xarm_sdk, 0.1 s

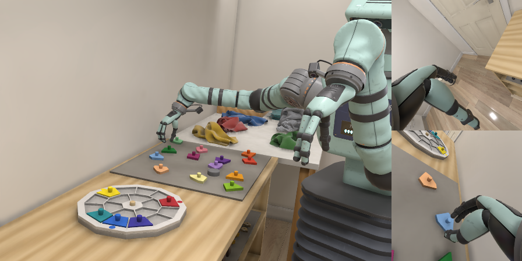R 97 -741 85, 1 0 -100, 98 -21 1, 26, tips 12 20 105, 20 59 106, 5 59 105. L 574 52 327, 0 0 -100, -100 0 0, 81, tips 13 10 103, 18 -89 104, 3 -89 105. Base. Camera 1188 305 504, -75 -62 -24, -65 75 8
right.set_servo_cartesian([97.2, -740.6, 84.7, 179.5, -0.2, 78.0])
right.set_gripper_position(271)
right.move_thumb(12.2, 20.5, 104.6)
right.move_index(19.8, 58.6, 105.7)
right.move_middle(5.5, 58.8, 105.5)
left.set_servo_cartesian([574.5, 52.3, 326.9, 179.9, 0.1, -90.0])
left.set_gripper_position(850)
left.move_thumb(12.7, 10.3, 103.3)
left.move_index(17.8, -89.0, 104.3)
left.move_middle(3.4, -89.5, 105.3)
base.move(0.0, 0.0, 0.0)

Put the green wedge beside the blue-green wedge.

right.set_servo_cartesian([53.4, -773.0, 70.9, 179.9, 0.2, 77.8])
right.set_gripper_position(277)
right.move_thumb(12.3, 19.9, 104.6)
right.move_index(19.9, 58.7, 105.5)
right.move_middle(5.4, 58.8, 105.5)
left.set_servo_cartesian([574.5, 52.0, 327.0, 179.9, 0.1, -90.0])
